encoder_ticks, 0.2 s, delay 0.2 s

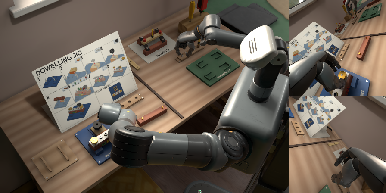R joints -26 63 21 135 55 -67 23, 442 -400 124, 0 0 -100, 100 5 0, 14, tips 17 25 123, 25 67 125, 6 44 75, -13 40 67. L joints 114 66 -131 123 88 -11 16, 528 96 102, 0 0 -100, -52 85 -1, 33, tips 19 -21 124, 26 -72 125, 6 -71 124, -13 -41 60. Torso joints 656. Base. Camera 56 770 1226, 29 -58 -76, -89 -46 1
1749,2760,2286,3587,2677,1282,2309,14,17,25,123,25,67,125,6,44,75,-13,40,67,3349,2800,558,3443,3046,1928,2232,33,19,-21,124,26,-72,125,6,-71,124,-13,-41,60,656,0,0,2048

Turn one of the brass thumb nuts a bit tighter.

1748,2760,2287,3587,2677,1283,2308,14,17,25,123,26,67,125,6,44,74,-13,40,66,3210,2916,675,3479,2668,1774,2664,43,18,-16,124,26,-76,124,6,-76,125,-13,-40,67,656,0,0,2048
